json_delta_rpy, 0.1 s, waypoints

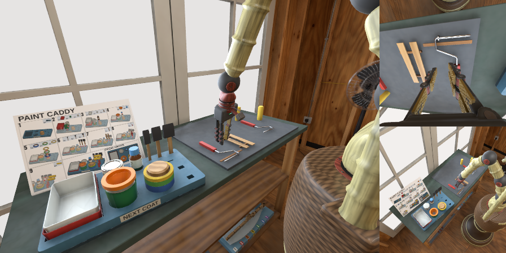R 504 179 921, 27 -8 -96, -30 94 -16, 33. Base. Camera -153 516 1278, 89 -24 -38, -27 -96 -4

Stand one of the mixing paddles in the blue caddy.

{"arm": {"position": {"x": 10.4, "y": -16.3, "z": -8.2}, "rotation": {"roll": -0.2, "pitch": 1.3, "yaw": 0.1}}}
